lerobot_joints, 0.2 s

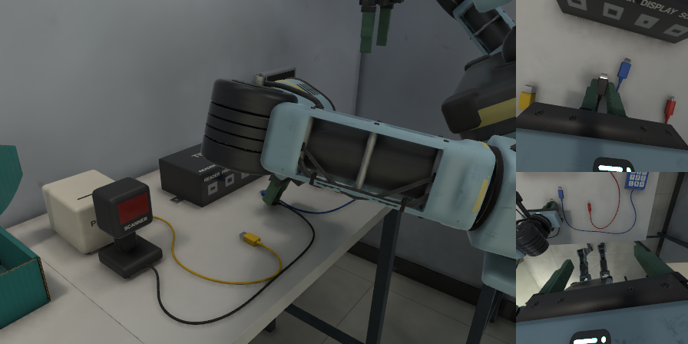R joints 162 40 -89 104 -51 108 -109, 391 -183 333, 0 0 -100, 0 -100 0, 110. L joints 130 15 -106 106 70 -72 86, 523 1 31, 42 -7 -90, -18 -98 -1, 17. Torso joints 365. Camera 168 697 443, 45 -79 -41, -87 -49 0
{"right_j1.pos": 162.0, "right_j2.pos": 40.5, "right_j3.pos": -89.0, "right_j4.pos": 104.3, "right_j5.pos": -50.7, "right_j6.pos": 107.9, "right_j7.pos": -109.4, "right_grip.pos": 100, "left_j1.pos": 130.4, "left_j2.pos": 15.2, "left_j3.pos": -105.9, "left_j4.pos": 105.8, "left_j5.pos": 69.9, "left_j6.pos": -71.6, "left_j7.pos": 85.7, "left_grip.pos": 15, "t1.pos": 364.9}

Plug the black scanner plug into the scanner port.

{"right_j1.pos": 161.9, "right_j2.pos": 40.7, "right_j3.pos": -89.0, "right_j4.pos": 104.5, "right_j5.pos": -50.8, "right_j6.pos": 107.8, "right_j7.pos": -109.5, "right_grip.pos": 100, "left_j1.pos": 131.6, "left_j2.pos": 9.9, "left_j3.pos": -104.0, "left_j4.pos": 99.5, "left_j5.pos": 73.5, "left_j6.pos": -72.8, "left_j7.pos": 83.7, "left_grip.pos": 0, "t1.pos": 365.9}
